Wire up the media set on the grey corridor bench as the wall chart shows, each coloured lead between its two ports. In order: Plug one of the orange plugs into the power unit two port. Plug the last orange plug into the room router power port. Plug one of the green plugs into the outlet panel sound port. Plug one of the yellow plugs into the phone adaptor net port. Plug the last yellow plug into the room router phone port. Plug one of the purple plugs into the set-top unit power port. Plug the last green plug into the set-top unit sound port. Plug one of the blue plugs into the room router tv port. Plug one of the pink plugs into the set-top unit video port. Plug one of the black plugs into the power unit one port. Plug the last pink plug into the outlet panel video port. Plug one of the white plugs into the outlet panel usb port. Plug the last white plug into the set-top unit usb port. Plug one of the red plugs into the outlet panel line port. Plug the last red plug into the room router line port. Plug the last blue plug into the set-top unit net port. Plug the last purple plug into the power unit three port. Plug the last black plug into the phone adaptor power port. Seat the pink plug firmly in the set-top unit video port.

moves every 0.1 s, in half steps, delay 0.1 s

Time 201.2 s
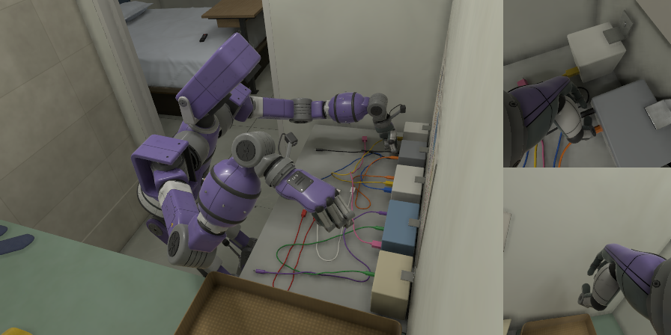C538 R518640376540589477554457428010t517529607i518565608m507543574r490541566e437666394 L602742550511578439467445423012t517473607i517435608m506456568r490458560e516699582

Lm500500506r500501505
Lt500499500r500501505
Lm500500502
Lm500500501
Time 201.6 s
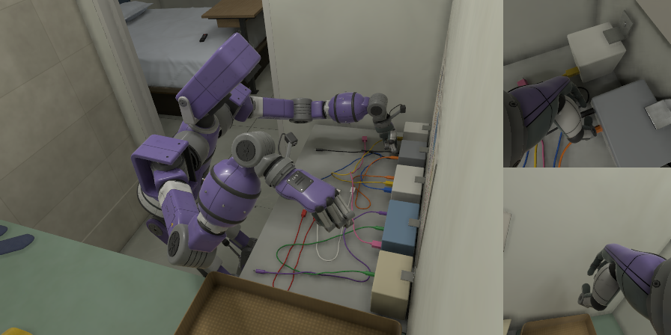C538 R518640376540589477554457428010t517529607i518565608m507543574r490541566e437666394 L602742550511578439467445424011t517471606i517434608m506456573r490460566e516699582

Li500501500
L502498504
L500482515m500500501
L497464528502502499500e499480524
L493456529505510502500
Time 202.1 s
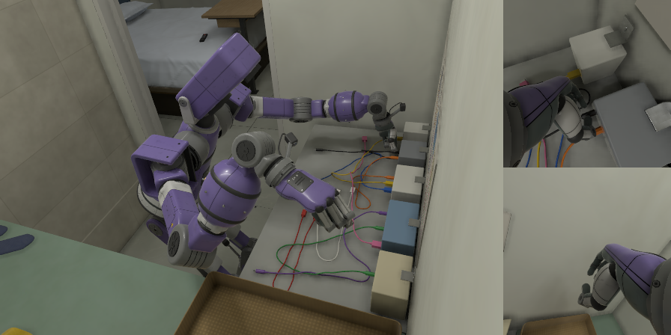C538 R518640376540589477554457428010t517529607i518565608m507543574r490541566e437666394 L602738553511578439467445423011t517471606i517435608m506456574r490460566e516697584

L491458525509518507500
L490468517513524510500
L489472511515530511500
L488478507517530510500
